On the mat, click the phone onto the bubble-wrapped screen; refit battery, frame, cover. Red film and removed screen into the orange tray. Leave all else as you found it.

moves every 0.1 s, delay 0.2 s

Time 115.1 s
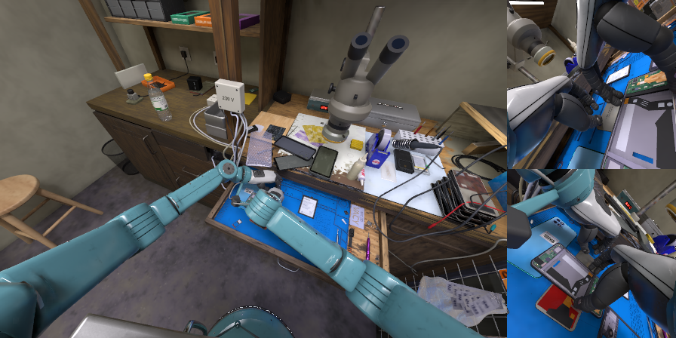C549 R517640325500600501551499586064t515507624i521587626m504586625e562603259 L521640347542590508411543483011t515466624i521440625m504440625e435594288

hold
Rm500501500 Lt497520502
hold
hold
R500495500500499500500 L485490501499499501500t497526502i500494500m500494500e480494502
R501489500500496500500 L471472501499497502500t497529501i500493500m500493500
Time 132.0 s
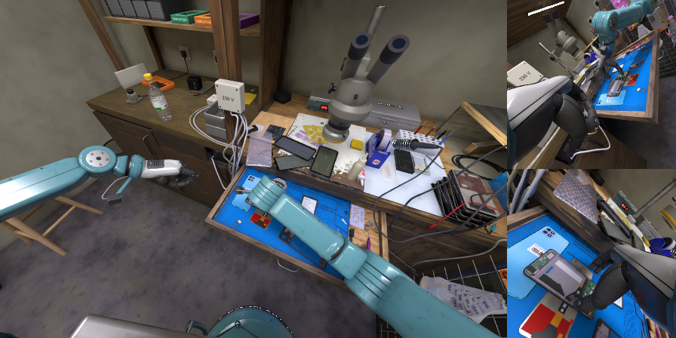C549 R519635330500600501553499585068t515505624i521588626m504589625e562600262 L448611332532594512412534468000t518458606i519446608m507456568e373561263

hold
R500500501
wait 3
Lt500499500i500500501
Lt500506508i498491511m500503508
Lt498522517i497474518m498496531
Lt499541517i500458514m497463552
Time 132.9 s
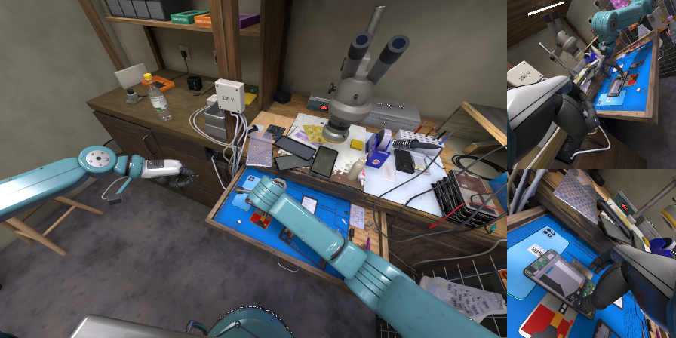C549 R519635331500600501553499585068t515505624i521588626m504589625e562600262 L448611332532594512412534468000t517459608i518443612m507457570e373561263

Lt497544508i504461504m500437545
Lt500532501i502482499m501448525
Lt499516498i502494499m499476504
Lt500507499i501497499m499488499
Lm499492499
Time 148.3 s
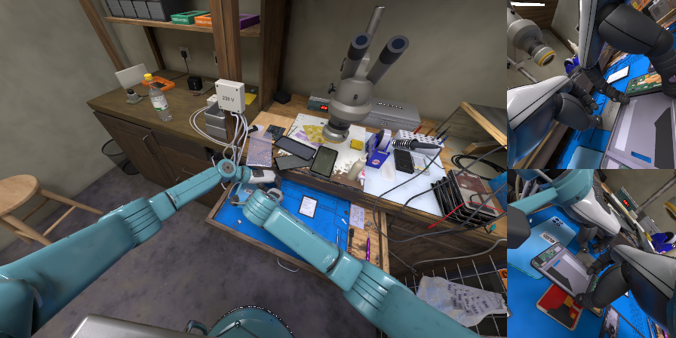C549 R516641325501600501554499584051t516514624i520571625m504588626e560603259 L521640347543590507411543484011t515466624i521440625m504440625e433591291

R500502502
hold
R500501501
hold
Rt499506499i500503500m501492499
Rt499499500i501510501m501496500
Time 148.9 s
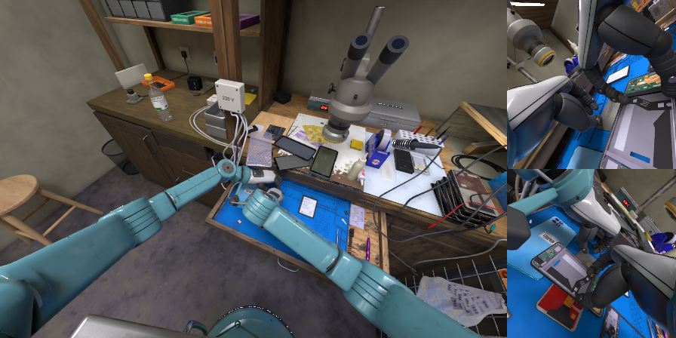C549 R516641325501600501554499584051t516514624i520571625m504588626e560603259 L521640347543590507411543484011t515466624i521440625m504440625e433591291

R501500501t499494500i501514501m500498500
Rt499493500
R500501501i500509500
hold
Rt500499500i500501499
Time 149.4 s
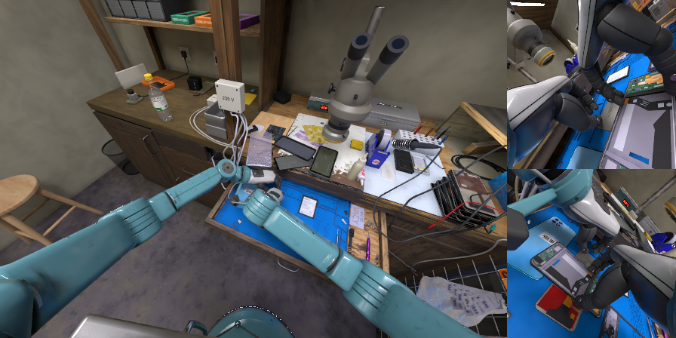C549 R517640325501600501554499584062t515508624i521585626m504586626e560603259 L521640347543590507411543484011t515466624i521440625m504440625e433591291

Ri500499500
R500499501m501500499
R500498501t500501500
R500496501
R500496501
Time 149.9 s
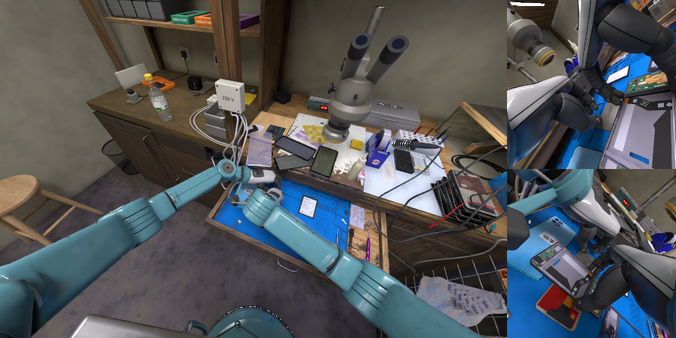C549 R516640325501600501554499584065t515507624i521586625m504586625e560603259 L521640347543590507411543484011t515466624i521440625m504440625e433591291

R500498501
Rm499500501
hold
hold
R500495501500499500500 L486492501500500502500t497527501i500493500m500493500
R501489501500497500500 L473474501499498503500t497528501
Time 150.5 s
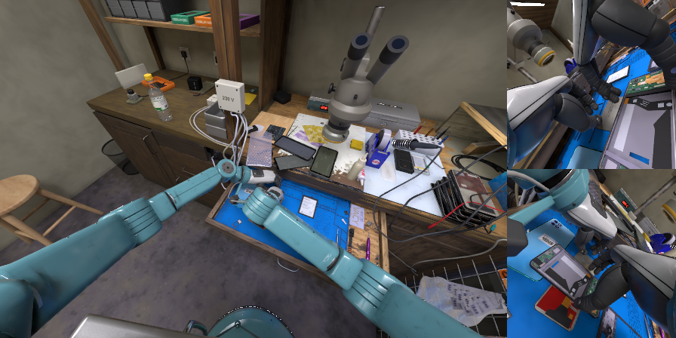C549 R516639325501600501554499584064t515507624i521586626m504587626e560602259 L521640347543590507411543484011t515466624i521440625m504440625e433591291

R501489500500491500500 L462467494498493504500t499522500
R501493499499485500500 L457473483497489506500t502493499
R502496500499482499500e520495503 L455480477496486507500t503483499
R503498501499482499500 L454482476495484507500t502483499
R505499500499482500500 L454483475495484507500
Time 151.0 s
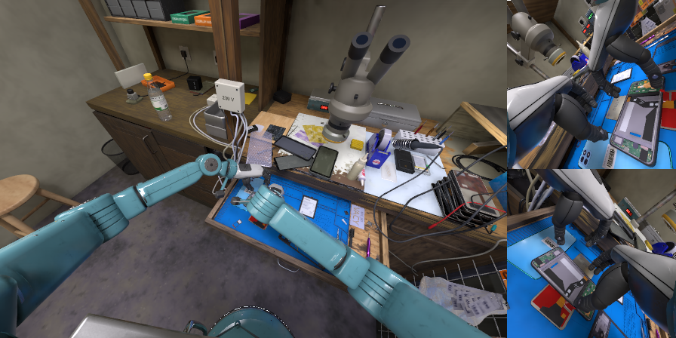C549 R517634325501600500540499592064t515507624i521586626m504587626e566601260 L503628343534594509411535472039t513487625i521433625m504433625e407583288

R506500499498482500500 L454483475495484508500
R505501500499482500500 L454483476495484508500
R504502501499482500500 L454483477495484508500
R504501500499482500500 L454484477495484509500
R504501500499483500500 L457485478495485508500
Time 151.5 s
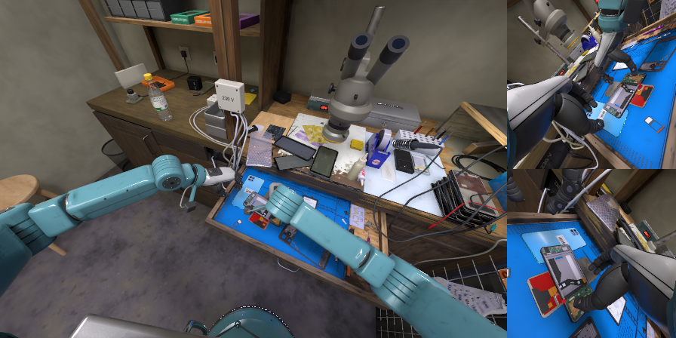C549 R519634325502600499507501600064t515507624i521586626m504587626e577599260 L477619330517598510419520444026t515474624i521433625m504433625e385574275

R504501500499482500500 L473491486496490505500
R503501500499482500500 L490497495
R504502501498482500500e517490504
R504502501498482500500e517489505
R504501500499482500500e515489504
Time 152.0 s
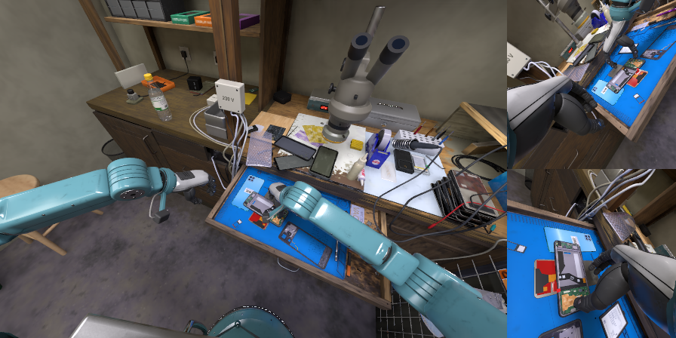C549 R521634325503600498474503596064t515507624i521586626m504587626e586595260 L463614322507600506429509430026t515474624i521433625m504433625e377566269

R503501500499482500500
R504501500499482500500
R504501500499483500500
R503501500499483500500
R504501500498482500500
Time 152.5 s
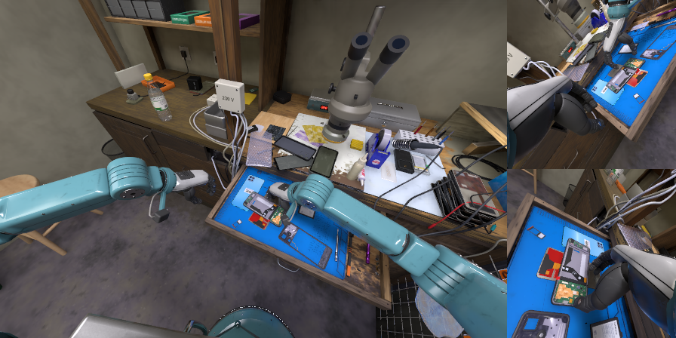C549 R523635325504600497443505582064t515507624i521586626m504587626e593590262 L463614322506600506429509430026t515474624i521433625m504433625e378566269

R504501500498482500500
R503501500499482500500
R503501500499482500500
R504501500499483500500
R503500501499489500500
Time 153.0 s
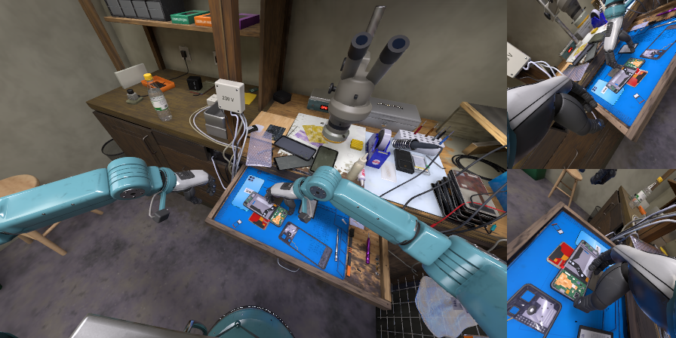C549 R525635325506600497419506559064t515507624i521586626m504587626e596585266 L463614322506600506429509430026t515474624i521433625m504433625e378566269

hold
hold
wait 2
R500501499
hold
R500500499
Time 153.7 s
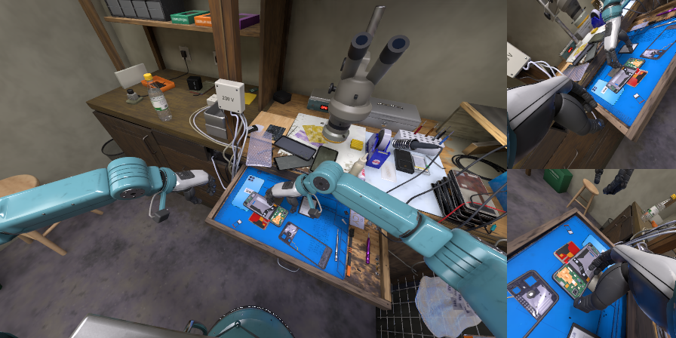C549 R526635325506600496412507547064t515507624i521586626m504587626e596584267 L463614322506600506429509430026t515474624i521433625m504433625e378566269

hold
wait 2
Lt500504501i500494502m500503498
Lt500515502i498482503m500516486
Lt500528501i496471501m501521470
Lt501530499i495470497m502517460
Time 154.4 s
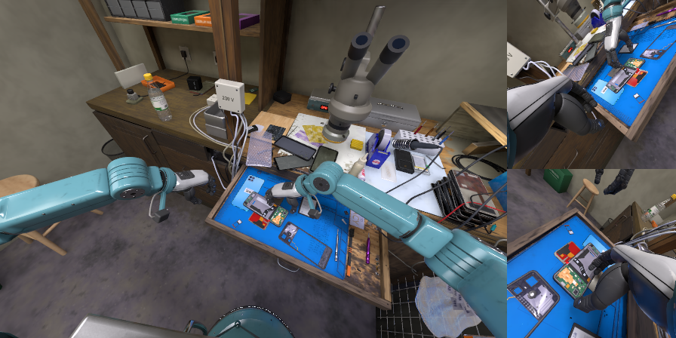C549 R526635325506600496412507547064t515507624i521586626m504587626e596584267 L463614322506600506429509430032t515479625i520425627m504440620e378566269

Lt501523497m502507467
Li498491497m501502484
Lm500501494
Lm500500497
hold
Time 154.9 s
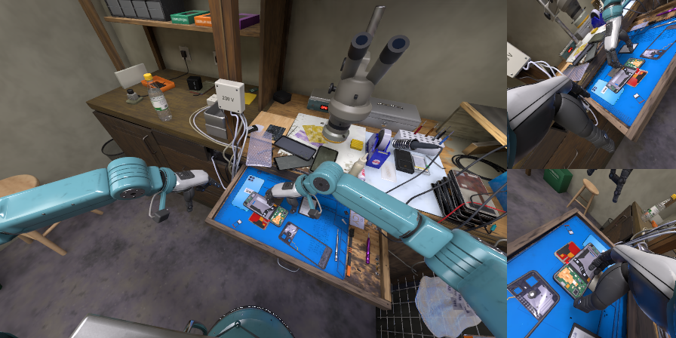C549 R526635325506600496412507548064t515507624i521586626m504587626e596584267 L463614322506600506429509430070t515511623i515395624m506457577e378566269

R500502500 L502501499t500492501i500505501
R500505501 L507503496499498501500t500486501i500511502m500500499
R499507502 L511504493498496502500t500486499i500512501
R499507503 L513504492498496502500t500489494i500513495
R499506502 L513504492499496501500t500489488i500512490
L513505492499496501500t500489484i501512483
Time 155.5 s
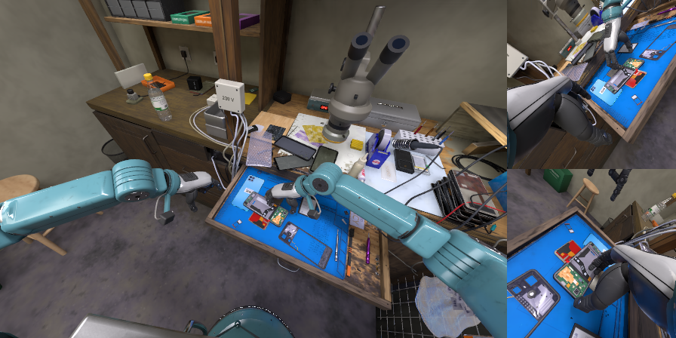C549 R526638325506600496412507548064t515507624i521586626m504587626e595584267 L466615320504600505432506427050t516497624i515407625m506457574e381571271

R500501500 L513505492498496502500t500490488i501510487
L513504492498496502500t501488493i501510493
L513504493499496501500t501490498i501510499
L512505492499496501500t501496499i501505500e513510507
L514505493498496502500i501504500
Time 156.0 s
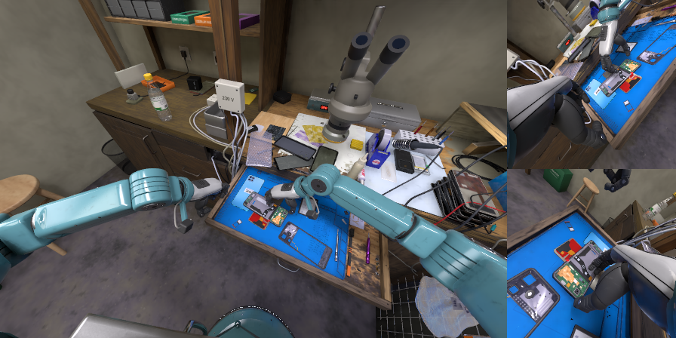C549 R526639326506600496412507547064t515507624i521586626m504587626e594585267 L473617316502600502437503422022t517479607i516427608m506457574e388578274

L519506495498496502500t500501500i500502500
L523508497499497501500t500499500
L524510500t499500500i500501500
L525511501499499500500t500497499i501504498m500500498
L526512502t500499500i500501500m499500500
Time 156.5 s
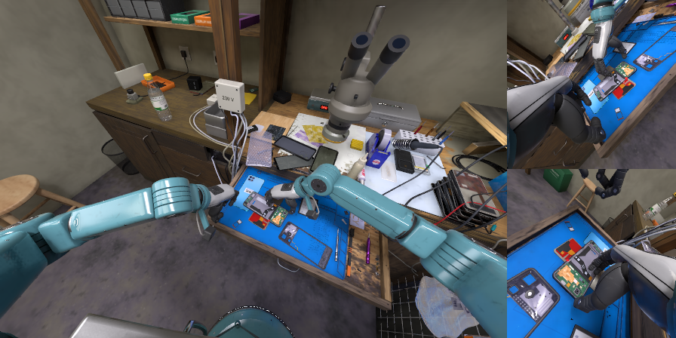C549 R526639326506600496412507548064t515507624i521586626m504587626e594585267 L482621313499600500443499418016t517476606i517433608m506457574e399586278

L526511502500499501500t501498500i500499500m500500501
L526511501500499501500t500499501
L527511501
L526512502499500500500
L524512502499499500500
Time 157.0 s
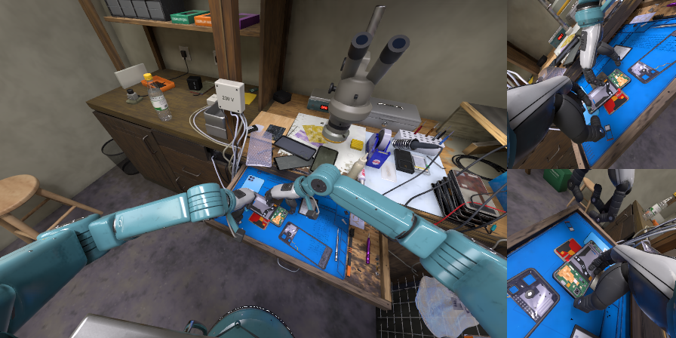C549 R526639326506600496412507548064t515507624i521586626m504587626e594585267 L496627314498600498444498417014t517474607i518433607m506457574e414593281

L521511501
L517512500
L511512500500500500500
L508512500e506501500
L506512500
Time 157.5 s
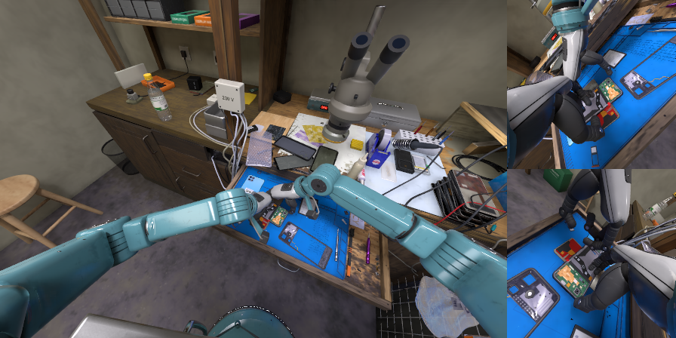C549 R526639326506600496412507548064t515507624i521586626m504587626e594585267 L508634314498600497445496417014t517473607i518433607m506457575e424597282

L506511500
L507511499
L506512499
L506512499
L505509499
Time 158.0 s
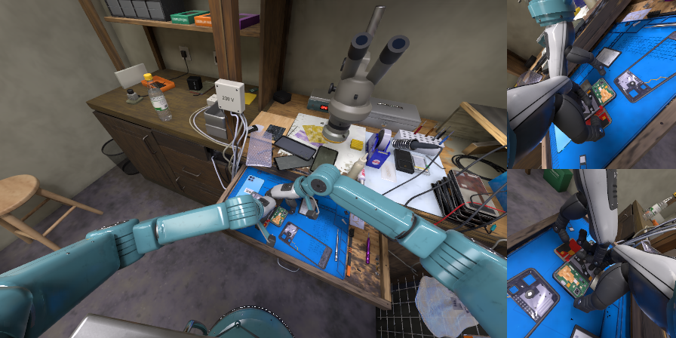C549 R526639326506600496412507548064t515507624i521586626m504587626e594585267 L511640314498600497445496417014t517473607i518433607m506457575e427598281

hold
hold
hold
R500502500 L500503501
R500504500 L500505501
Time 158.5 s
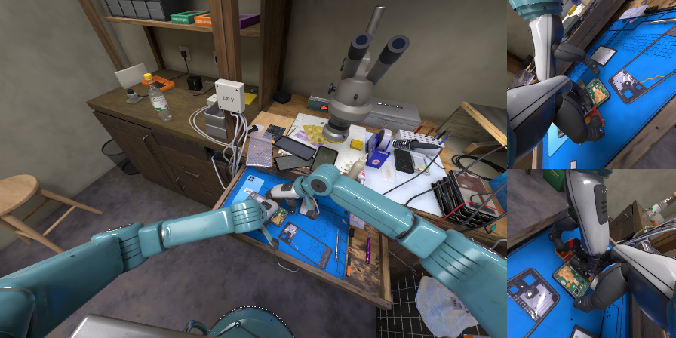C549 R526639326506600496412507547064t515507624i521586626m504587626e594585267 L513643314498600497445496417014t517473607i518433607m506457575e428599280

R500504500 L499505499
R500504500 L498503498
R500505500 L498502498
R501506500m501501500 L498500497
R501506499 L498499497
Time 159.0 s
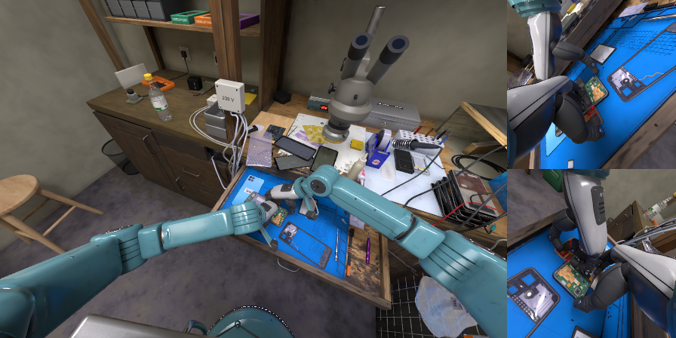C549 R525640326506600497412506548063t515507624i521586626m504585625e594585267 L512645313498600497445497417014t517473607i518433607m506457575e427599279

R501507499 L498499497
Rm500503501 L498500496i500501500
L497501496
Rm500504502 L497502496i500502500
Rm500505502 L497502496
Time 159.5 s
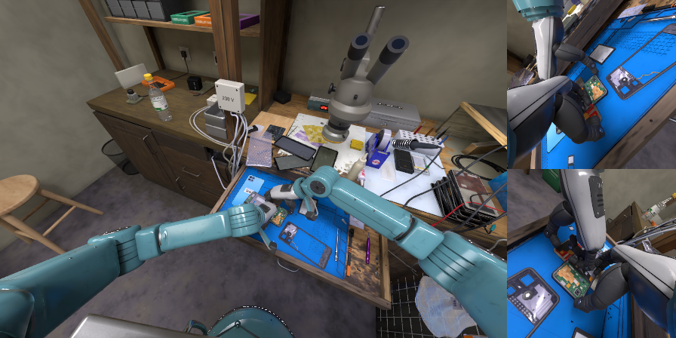C549 R525640326505600498412505548062t515507624i521586626m504584624e594585266 L511644312498600497445497417015t517474607i517431607m506457575e426600279

L497502496i500502501
Rm500506503 L498501498i500501500
L499501499
Rm500507503
Li500499500
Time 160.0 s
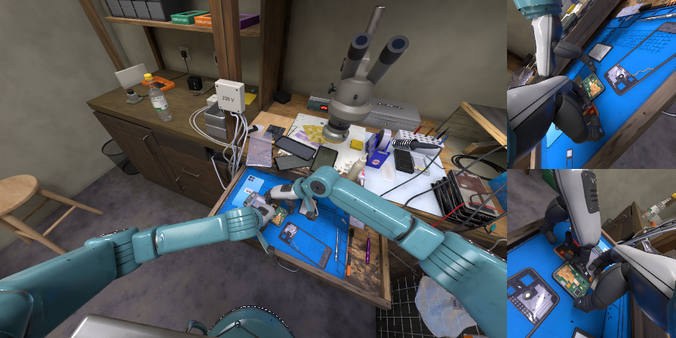C549 R525640326505600498412505548062t515507624i521586626m504584625e594585266 L510645310498600497445497417014t517473607i517433608m506457575e425600278

Rm499508502
hold
R502503498m499509502
R501499498
R499500497
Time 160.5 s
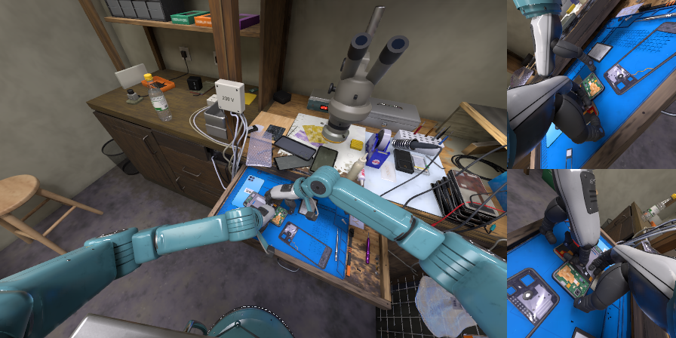C549 R525640326505600498412505548063t515507624i521586626m504586626e594585266 L510645310498600497445496417014t517473607i517432608m506457575e425600278

R497502496
R498505497m501503500
R500508500m501501500
R504505506m501496499
R507504508m500496499
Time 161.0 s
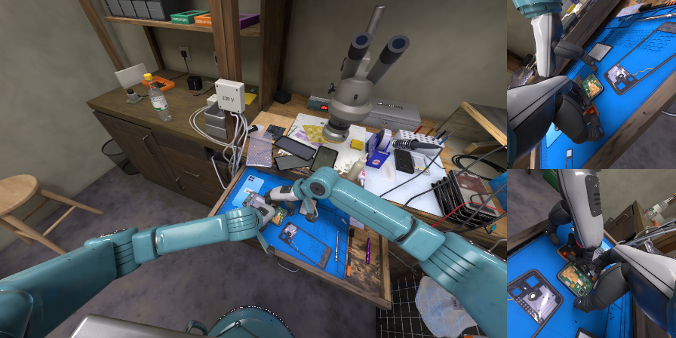C549 R525640325506600497412506547066t515508624i521586626m504591626e594586266 L510645310498600497445496417014t517473607i517432608m506457575e425600278

R508504510m499496499
R508503511m499496500
R509502511m499497500
R509502510i500501500
R508502509m499498500
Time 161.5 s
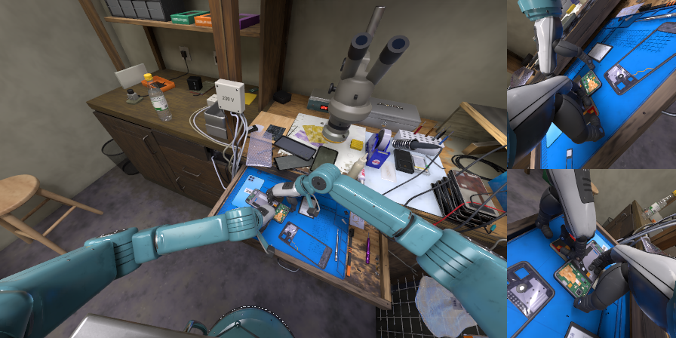C549 R528641330505600497412506547063t515508624i521585625m504587625e593585268 L510645310498600497445497417014t517473607i517432608m506457575e425600278

R506500508
R503498502
R499497496i500501500
R497497489m500501500
R496499486
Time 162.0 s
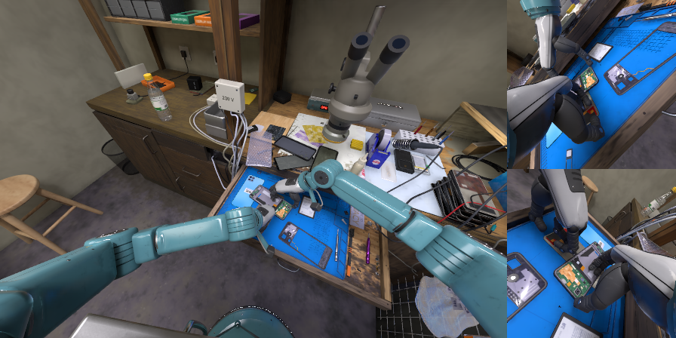C549 R530640331506600496412507547063t515508624i521586625m504585625e593584268 L510645310498600497445496417014t517473607i517432608m506457575e425600278

R497503489
R498507494
R499509497
R500510498
R501511498
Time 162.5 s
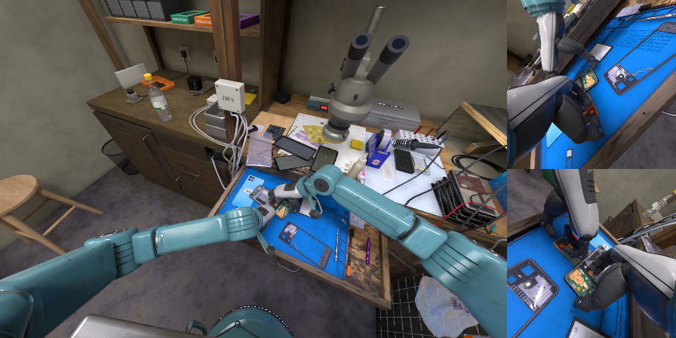C549 R528641327505600497412506548063t515508624i521586625m504585625e595585266 L510645310498600497445497417014t517473607i517432608m506457575e425600278

hold
R501510498m501502501
hold
Ri501503500m501503501
L501501501
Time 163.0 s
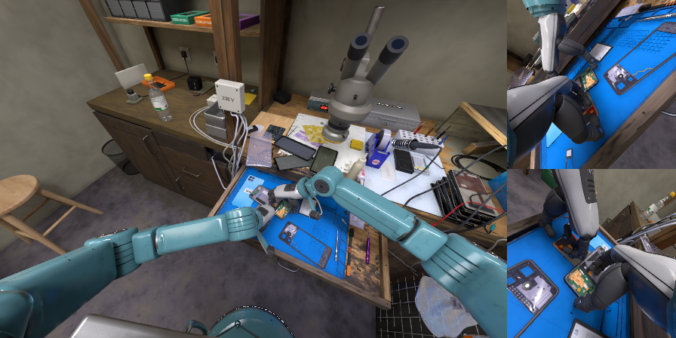C549 R528641328504600498412504548062t515508624i521584625m504585625e595586266 L510645310498600497445496417014t517473607i517432608m506457575e425600278

Rm501504501 L501503502
Ri501504501 L501503503
Rm500505501 L501503503
Ri500505500 L502502503
Ri500505500 L502502503
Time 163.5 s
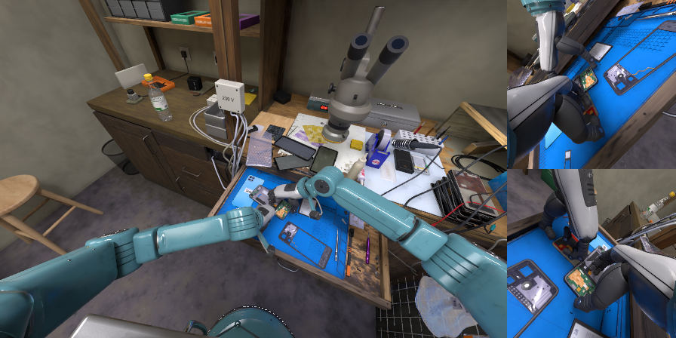C549 R528641328504600498412504548062t515508624i521585625m505585625e595586266 L510646311498600497445496417014t517473607i517432608m506457575e426600278

hold
hold
Ri500505500m500505501
Ri501506500
L500501501t501497500i500503500
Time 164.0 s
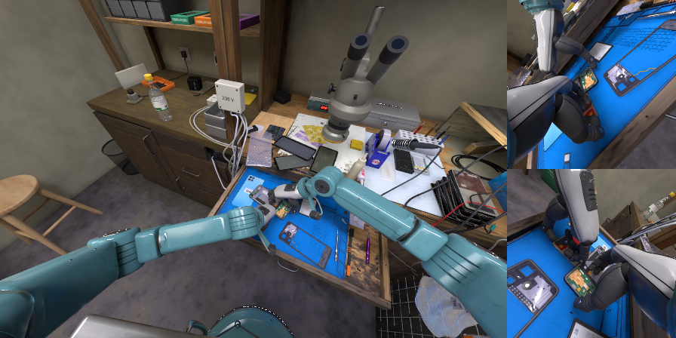C549 R528641328504600498412504548063t515508624i521585625m504586625e595586266 L511646311498600497445496417014t517473607i517432608m506457575e426600278

L500501501501500500500t501495500i501505500
L500501502501500499500i501505500
L501501502i500504500
Ri500506500 L501501502i500499500
Ri500507500 L501500502t500499500
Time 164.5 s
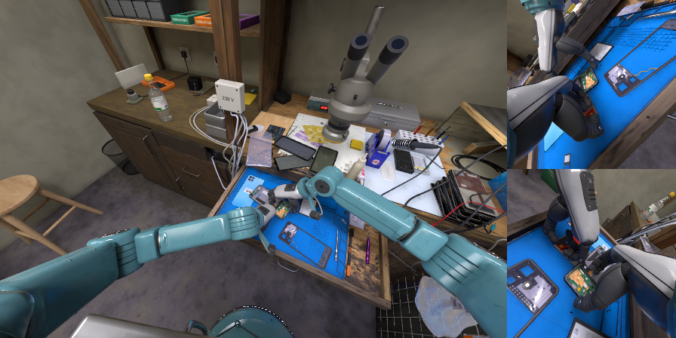C549 R528641328504600498412504548063t515508624i521585625m504586625e595586266 L511646312499600498445498417007t518469607i518437608m506457575e426600278

L501500502t500500498i501503498m500500499
Rm499505502 Lt500499498i501506498m500500497
Lt500498498i501507498
Lt500500501i499499501m500500501
L500501501t500496499i500502499m500500501
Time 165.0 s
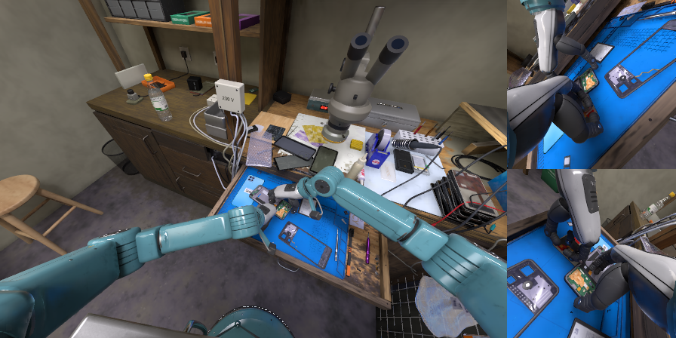C549 R528641328504600498412504548064t515508624i521586625m504586625e595586266 L512646312499600498445498417003t518467605i519441606m506457572e426600278

Ri501506500 Lt500501501i499498501m500500502
L501501503501500500500t500501501
Ri501505500m500506502 L501502505
Ri501504500 Li500499501
hold
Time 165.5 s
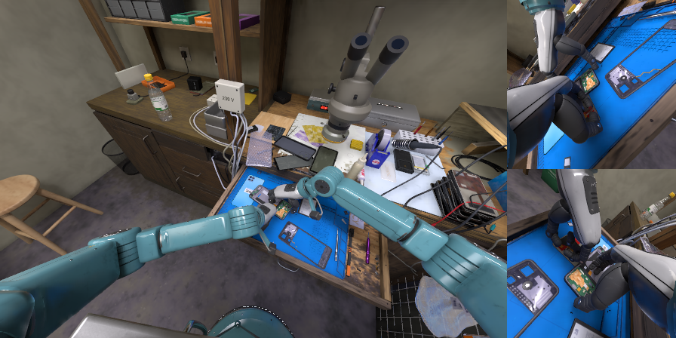C549 R528641328504600498412504548064t515508624i521588626m504586625e595586266 L512647313499600499445499417004t518467606i518439607m506457574e427600278

Ri500502500
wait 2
Ri500501500m500507501
Li499499501
Ri500500499 L501502501
hold
Ri499499500 L500502501
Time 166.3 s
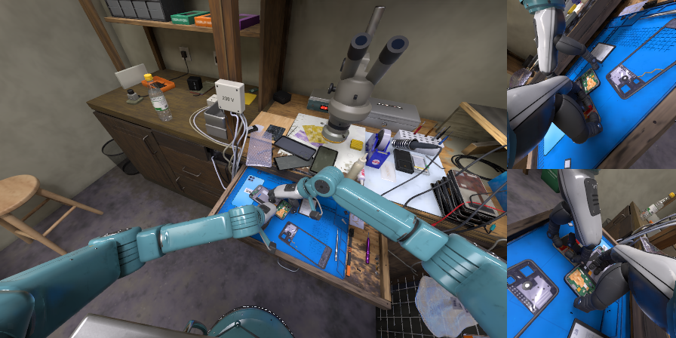C549 R528641328504600499412504548065t515508624i522589626m504586625e595586266 L512646314499600499445499417004t518467606i518439607m506457574e427600278

Li499498501
Ri499498500m500508502 L500502501500500500500
Ri499498500 Lt500495500i500504501
Ri499497500 L500502502
Rm501509502 L501502502500500500500i501505500
